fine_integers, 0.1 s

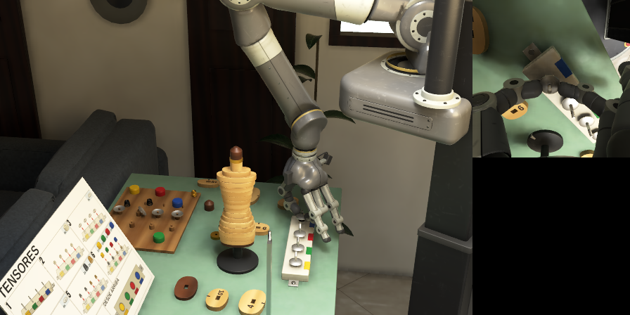R 294 67 45, 0 0 -100, -98 19 0, 20, tips 0 -24 158, 30 104 172, 0 19 160, -30 113 167. Base. Camera -520 1336 981, 56 -69 -45, -78 -63 -1
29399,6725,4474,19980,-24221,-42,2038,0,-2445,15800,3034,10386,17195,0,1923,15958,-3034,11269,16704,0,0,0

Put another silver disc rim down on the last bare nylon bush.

29406,6739,3965,19991,-24221,-41,593,0,-2104,15676,3034,10376,17203,0,1569,15780,-3034,11287,16699,-17,1,0
